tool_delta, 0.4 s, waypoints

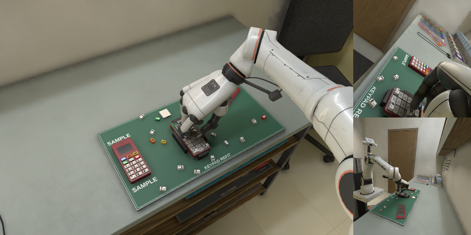R 91 647 471, -7 100 -2, -89 -7 -45, 0, tips 24 51 155, 26 82 157, 9 63 96, -14 58 85, -31 57 77. Base. Camera 688, 3 77 63, 100 -5 0

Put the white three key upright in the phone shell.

R501500503499501500499t501502499i500497499m500500500r500500500l501500501
